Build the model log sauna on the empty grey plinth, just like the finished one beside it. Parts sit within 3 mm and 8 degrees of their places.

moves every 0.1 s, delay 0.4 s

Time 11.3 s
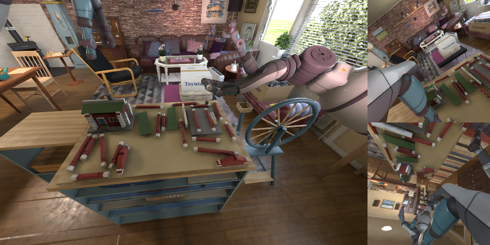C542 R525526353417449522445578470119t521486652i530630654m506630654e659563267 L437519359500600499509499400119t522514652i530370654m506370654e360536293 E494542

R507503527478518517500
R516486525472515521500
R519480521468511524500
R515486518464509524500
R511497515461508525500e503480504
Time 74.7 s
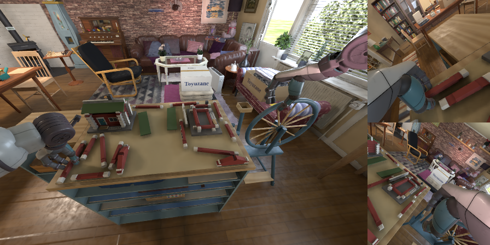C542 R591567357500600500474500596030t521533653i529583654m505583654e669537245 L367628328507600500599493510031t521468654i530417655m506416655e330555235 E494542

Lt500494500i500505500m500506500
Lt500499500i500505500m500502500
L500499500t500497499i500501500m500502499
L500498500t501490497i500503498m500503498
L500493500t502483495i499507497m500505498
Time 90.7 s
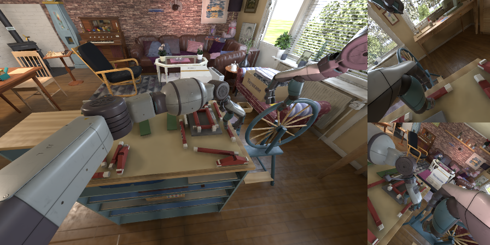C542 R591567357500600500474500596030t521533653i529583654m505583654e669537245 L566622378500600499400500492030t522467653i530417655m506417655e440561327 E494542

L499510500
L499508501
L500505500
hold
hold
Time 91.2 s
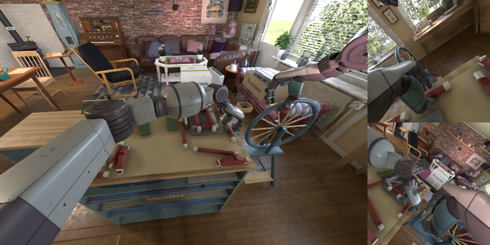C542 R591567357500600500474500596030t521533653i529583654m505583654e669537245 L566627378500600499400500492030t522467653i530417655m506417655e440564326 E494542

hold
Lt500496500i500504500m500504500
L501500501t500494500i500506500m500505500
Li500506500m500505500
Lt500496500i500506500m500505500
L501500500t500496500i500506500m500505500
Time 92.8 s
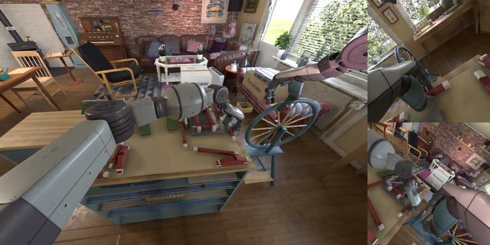C542 R591567357500600500474500596030t521533653i529583654m505583654e669537245 L566625378500600499400500491015t521460653i530425655m506424654e440562327 E494542

L474484531500469499500
L474489532500469500500e487478500
L474490532500468500500
L474493532501468501500
L474496531501468501500
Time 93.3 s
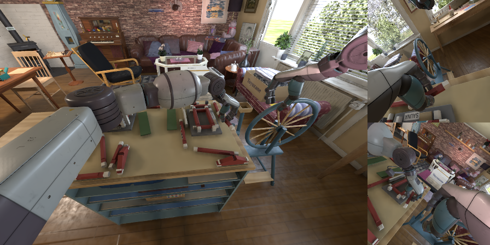C542 R591567357500600500474500596030t521533653i529583654m505583654e669537245 L558614388500600499409500459015t521460653i530425655m506424654e433552328 E494542

L474498532501468501500e504490501
L474500532500468500500e509492502
L475503531500469500500e512496502
L475505530500470501500e516499502
L478510526501474501500e518502503
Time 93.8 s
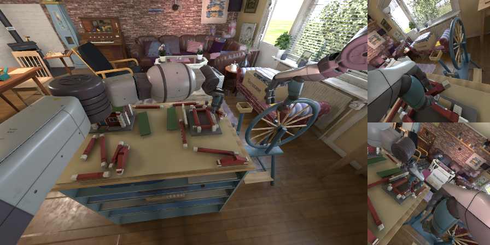C542 R591567357500600500474500596030t521533653i529583654m505583654e669537245 L543609406500600499449499414015t521460653i530425655m506424654e429543328 E494542

L483512521501479501500
L489514513500486501500
L495512507500492501500
L498508502
hold
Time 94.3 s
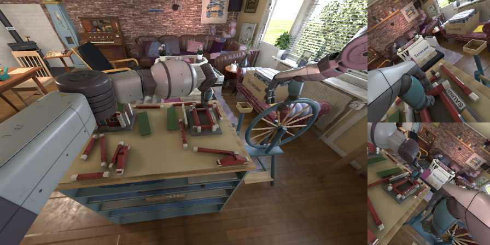C542 R591567357500600500474500596030t521533653i529583654m505583654e669537245 L532611420501600499494499400015t521460653i530425655m506424654e434542329 E494542

hold
hold
L500501500
L500502500500500499500
L500504499
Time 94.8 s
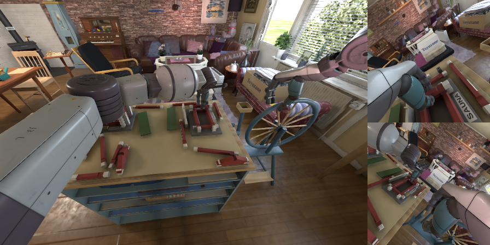C542 R591567357500600500474500596030t521533653i529583654m505583654e669537245 L529616424501600499508499400015t521460653i530425655m506424654e438545329 E494542

L500505499
L500506500
L500506500
L500506500
L500505500
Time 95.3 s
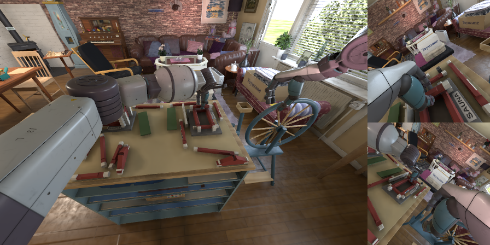C542 R591567357500600500474500596030t521533653i529583654m505583654e669537245 L529617424501600499508499400015t521460653i530425655m506424654e437545329 E494542

L500504500
L500504500
hold
hold
hold
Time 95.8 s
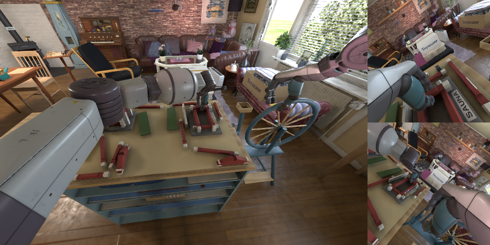C542 R591567357500600500474500596030t521533653i529583654m505583654e669537245 L529619424501600499508499400015t521460653i530425655m506424654e438547329 E494542

Lt502488496i500509497m500504498
Lt501496499i500503499m500501499
Lt500501500i500499500m500499500
hold
Li500499500m500499500
Lt500501500i500499500m500499500
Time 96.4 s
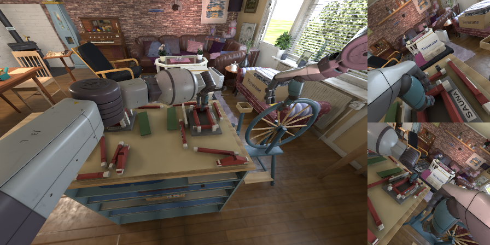C542 R591567357500600500474500596030t521533653i529583654m505583654e669537245 L529620424501600499508499400015t522460653i530425655m506424654e438548329 E494542

Lt500503500i500497500m500497500
Lt500507500i500493500m500494500
Lt500505500
Lt500502500
L500499500i500499500
L500493500
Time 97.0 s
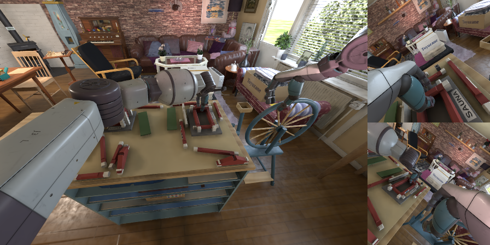C542 R591567357500600500474500596030t521533653i529583654m505583654e669537245 L529620424501600499508499400021t521463653i530422655m505422654e438548329 E494542

L498486499
L489482495500503500500e482486499
L477482489500507500500
L462485483500511500500
L452490477500514500500e435492487
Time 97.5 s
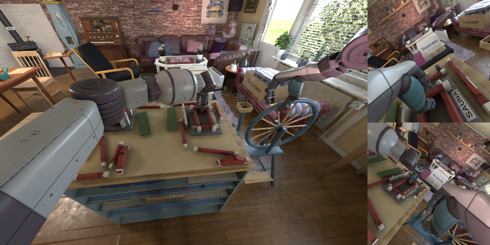C542 R591567357500600500474500596030t521533653i529583654m505583654e669537245 L529619424501600499508499400030t521467653i530416655m505417654e438547329 E494542

L447493475500515500500e431493482
L447494475499515500500e434494478
L447496475499515500500e437497475
L447497475499516500500e439497472
L447498474499516500500e442498469
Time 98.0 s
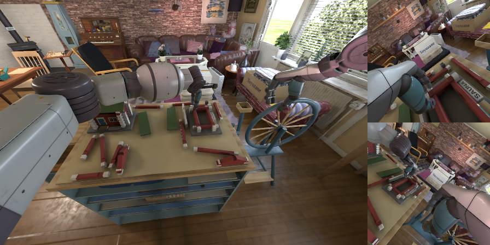C542 R591567357500600500474500596030t521533653i529583654m505583654e668537244 L515612418501600500494500400030t521467653i530416655m505417654e418542326 E494542

L446498474498516500500e446498467
L446498475498516499500e449499465
L447501475499515499500e452500464
L447501475499515500500e456501463
L447501475499516500500e459501462
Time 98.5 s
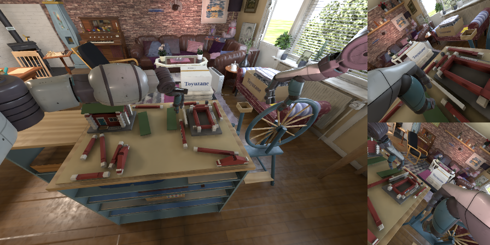C542 R591567357500600500474500596030t521533653i529583654m505583654e669537244 L489610405500600500468500405030t521467653i530416655m505417654e386540313 E494542

L447501475499516500500e462502461
L446502474499515500500e465504461
L446501475499515500500e469505462
L446502475499516500500e471506461
L447503475499516500500e475507463
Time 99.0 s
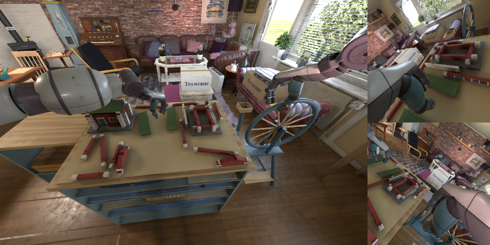C542 R591567357500600500474500596030t521533653i529583654m505583654e669537244 L462609392500600500443500418030t521467653i530416655m505417654e362540295 E494542

L447504475499516500500e477506463
L446504475499515500500e480506465
L446504475499515500500e483506468
L447505475499516500500e485506469
L447506475499516500500e487505471
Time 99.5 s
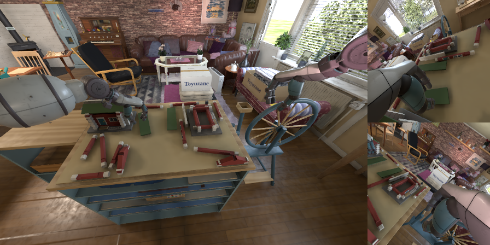C542 R591567357500600500474500596030t521533653i529583654m505583654e669537245 L432610378500600500421500438030t521467653i530416655m505417654e343543271 E494542

L446507475499515500500e489503474
L447508475499515500500e491502478
L447510475499515500500e492501479
L449511477499515501500
L455512480499513501500
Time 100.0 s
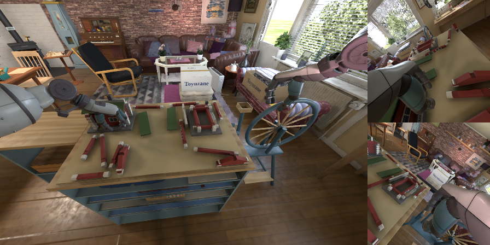C542 R591567357500600500474500596030t521533653i529583654m505583654e669537245 L408612367500600500409501460030t521467653i530416655m505417654e337545258 E494542

L464514483499511501500
L476515488499507500500
L487512494500504500500
L495507498
hold
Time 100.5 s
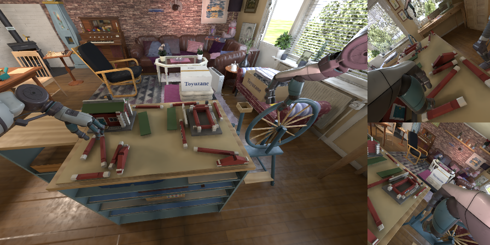C542 R591567357500600500474500596030t521533653i529583654m505583654e669537245 L383616355501600500401501484030t521467653i530416655m505417654e333546248 E494542

hold
L500500500
L499501500
L500504500
L500507500
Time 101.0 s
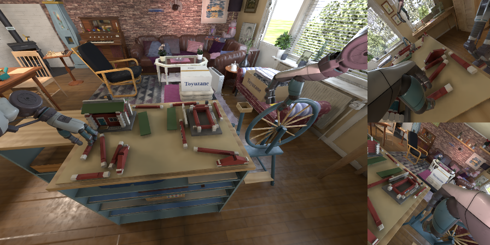C542 R591567357500600500474500596030t521533653i529583654m505583654e669537245 L376621352501600500400501491030t521467653i530416655m505417654e332548246 E494542

L500510500499500500500
L500512500
L500513500
L500511500500500501500
L500507500
L500504500
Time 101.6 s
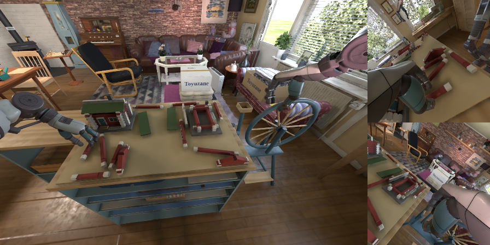C542 R591567357500600500474500596030t521533653i529583654m505583654e669537245 L375624352501600500400501491030t521467653i530416655m505417654e332548246 E494542

L500502500
hold
hold
Lt500499500i500503499m500501500
L501500500t500495500i500506499m500505500
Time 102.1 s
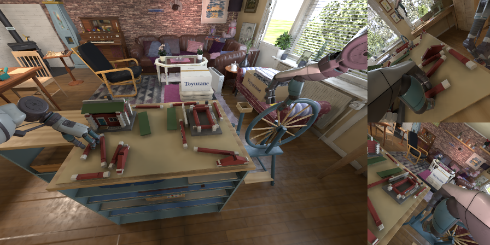C542 R591567357500600500474500596030t521533653i529583654m505583654e669537245 L375628352500600499400500491030t521467653i530416655m505417654e333550247 E494542

Li500505500
L501500500t500496500i500504500m500505500
Lt500496500i500504500m500505500
L501499500i500504500m500505500
Lt500501500i500501500m501500500
L500498500t500494498i500503499m500501499
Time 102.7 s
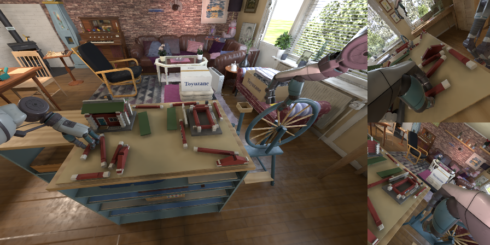C542 R591567357500600500474500596030t521533653i529583654m505583654e669537245 L376629352500600499400500491021t521463653i530422654m505421654e333550247 E494542

L500493500t501487496i500506497m500503498e499493499
L502487501t502482495i500509497m500505498
L511480503500497500500t502484495
L522477505500493500500i499510497m501506498
L537477508500489500500
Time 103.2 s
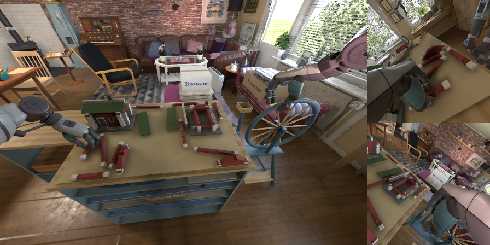C542 R591567357500600500474500596030t521533653i529583654m505583654e669537245 L376628352500600499400500491017t521461653i530424654m506424654e333550247 E494542

L549481510500486500500t501486496
L555485512500485500500m500506498e503496509
L557488512500484499500e504495512
L557490512501484499500e505494515
L557493512501484499500e506497517
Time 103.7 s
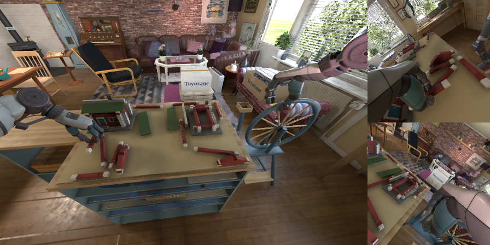C542 R591567357500600500474500596030t521533653i529583654m505583654e669537245 L387618354500600499402499480015t522459652i529424654m506424654e332546247 E494542

L557493513501484500500e509495523
L558494512501483500500e511494526
L559495512501483499500e513494529
L559495512501483499500
L558496513501484500500
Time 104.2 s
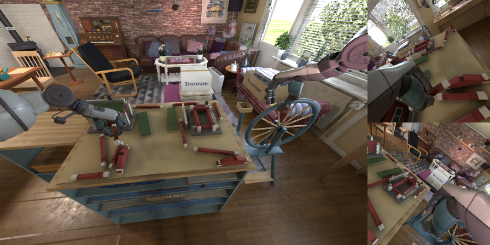C542 R591567357500600500474500596030t521533653i529583654m505583654e669537245 L416613360500600499412499453015t522460652i529424654m506424654e335544254 E494542

L558496513501484500500
L558497513501483500500e527498542
L559498512501483500500e531498544
L559498513501483500500e535500545
L559500513500484500500e539504545
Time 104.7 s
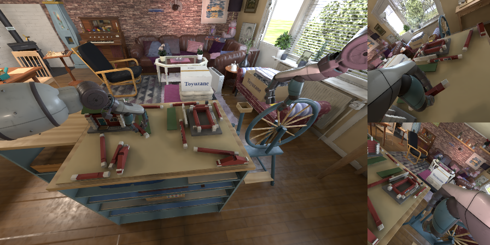C542 R591567357500600500474500596030t521533653i529583654m505583654e669537245 L448610367500600499431499427015t522460652i529424654m506424654e345542274 E494542

L558500513501484500500e544505545
L558501513501483500500e547505544
L558501513501483501500e553507544
L559501513501483501500e557505542
L559502513501483501500e560505539
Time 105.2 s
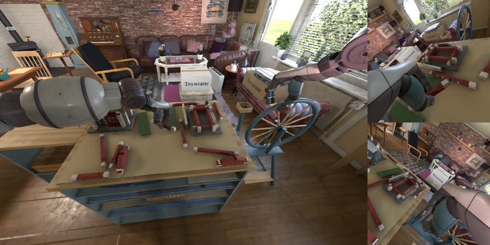C542 R591567357500600500474500596030t521533653i529583654m505583654e669537245 L475609372500600498453498412015t522460652i529424654m506424654e359542292 E494542

L558504513501483500500e564505536
L558506513500484501500e566506532
L556506513500484501500e566506527
L550508511501486501500e561507521
L541511508501488501500e551508515
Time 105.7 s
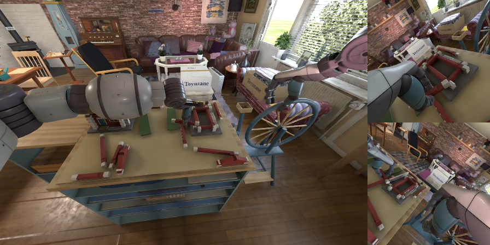C542 R591567357500600500474500596030t521533653i529583654m505583654e669537245 L507610379500600499484499401015t522460652i529424654m506424654e392545317 E494542

L528511505501492500500e535508509
L516509503501495500500
L505506502
hold
hold
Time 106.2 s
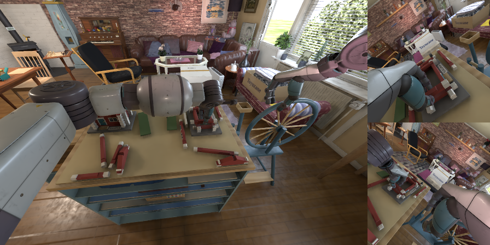C542 R591567357500600500474500596030t521533653i529583654m505583654e668537245 L530614383500600498506498400015t522460652i529424654m506424654e420548326 E494542

hold
L501501500500501500500
L501502500499502501500
L500504500
L500505500
L500506499
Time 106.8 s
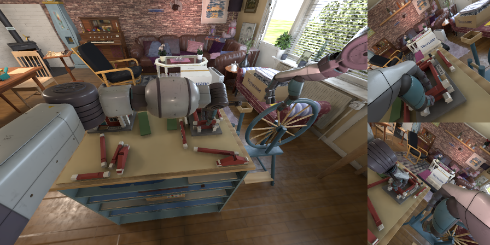C542 R591567357500600500474500596030t521533653i529583654m505583654e669537245 L532615384500600499508499400015t522460652i529424654m506424654e423549327 E494542

L500506500
L500506500
L500506500
L500505500
L500504500
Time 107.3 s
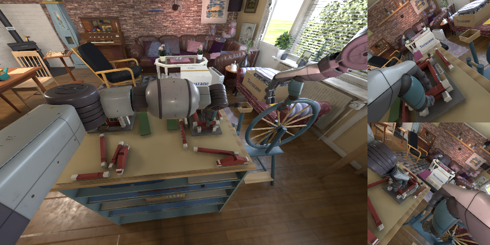C542 R591567357500600500474500596030t521533653i529583654m505583654e669537245 L532617384499600498506498400015t522460652i529424654m506424654e423550326 E494542

hold
hold
hold
L500502500t500493498i500505499m500503499
Lt500499500i500500501m500501500
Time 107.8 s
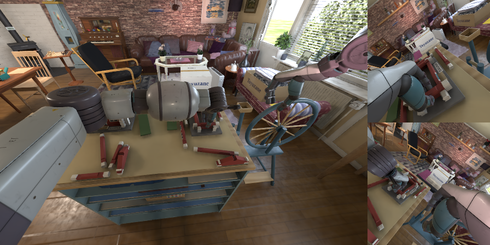C542 R591567357500600500474500596030t521533653i529583654m505583654e669537245 L532620384499600498506498400015t522460653i529425654m506425654e423552326 E494542

Lt500501500i500499500m500499500
Lm500499500
Lt500501500i500499499m500499500
Li500499500m500499500
Lt500505500i500495500m500495500
Lt500506500i500495500m500494500
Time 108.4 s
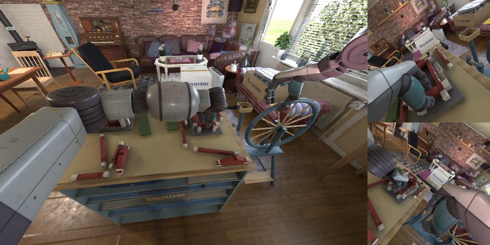C542 R591567357500600500474500596030t521533653i529583654m505583654e669537245 L532620384499600498506498400018t521462653i529423655m506423655e423552326 E494542

Lt500504500
hold
L500496500
L500490500
L498483505e499488501
L494479514e498485501
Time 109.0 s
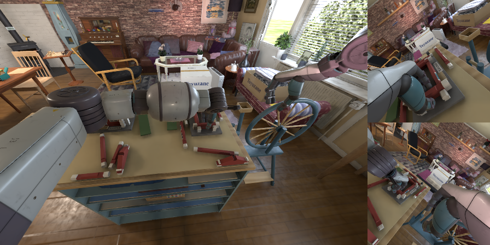C542 R591567357500600500474500596030t521533653i529583654m505583654e669537245 L532620384499600498506498400029t521467653i529418654m506417655e423552326 E494542

L488479528500499500500e498486501
L482484541e497491500
L479490550500498499500e499495500
L478495554e503498501
L478498554e505500501
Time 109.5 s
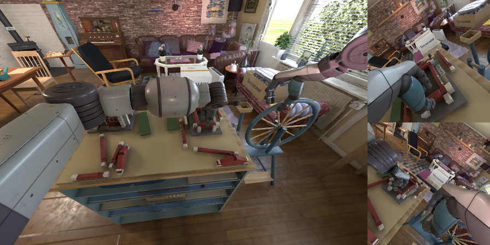C542 R591567357500600500474500596030t521533653i529583654m505583654e669537245 L531613388499600498506499400030t521467653i529417654m506417655e422547327 E494542

L478500554501499500500e510502502
L478503554502498500500e513503502
L478507554502498500500e518505503
L477510554e521507503
L478513552501498499500e527509503
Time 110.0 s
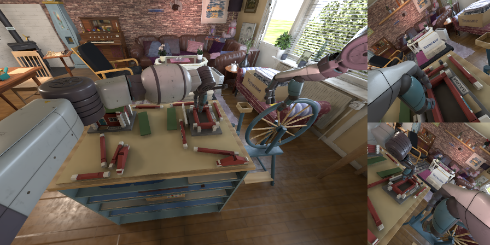C542 R591567357500600500474500596030t521533653i529583654m505583654e669537245 L520609413499600497509498400030t521467653i529417654m506417655e425546327 E494542

L481517547e530511501
L485519538502499500500
L490519526
L495518514
L498512507
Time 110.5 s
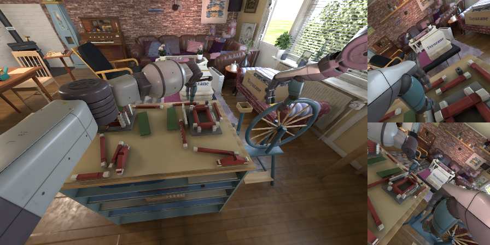C542 R591567357500600500474500596030t521533653i529583654m505583654e669537245 L510613438500600497511497401030t521467653i529417654m506417655e434548328 E494542

hold
hold
hold
hold
hold
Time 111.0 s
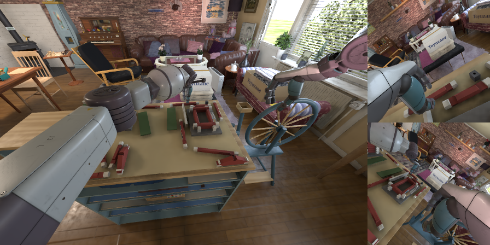C542 R591567357500600500474500596030t521533653i529583654m505583654e669537245 L506621450500600498512498401030t521467653i529417654m506417655e445553328 E494542

hold
L501500500
hold
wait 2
L500503500
L500507500
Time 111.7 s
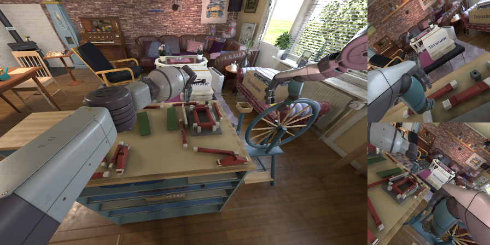C542 R591567357500600500474500596030t521533653i529583654m505583654e669537245 L506622451500600499512499401030t521467653i529417654m506417655e446554328 E494542

L500511500
L500513500
L500512500
L500510500
L500507500
L500505500
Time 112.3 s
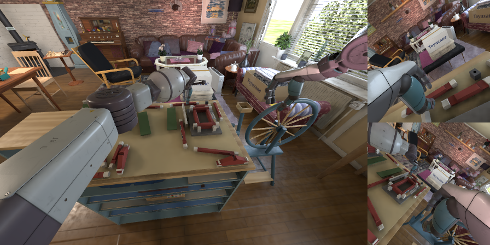C542 R591567357500600500474500596030t521533653i529583654m505583654e669537245 L506624451500600499512499401030t521467653i529417654m506417655e446555328 E494542

hold
L500501500
hold
hold
L500500501t500497501i500502501m500504500
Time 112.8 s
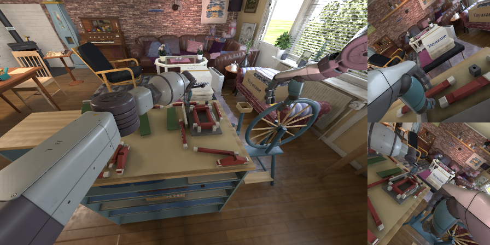C542 R591567357500600500474500596030t521533653i529583654m505583654e669537245 L506629451500600499512499401030t521467653i529417654m506417655e447558328 E494542

Lt500495501i500503501m500505500
L500500501t500495500i500505500m500505500
Lt500494500i500507500m500506500
Lt500494500i500506500m500505500
Lt500499500i501506500m500502500
L500499500t500495498i500503499m500502499
L500498501500499499500t501488496i500507497m500504498
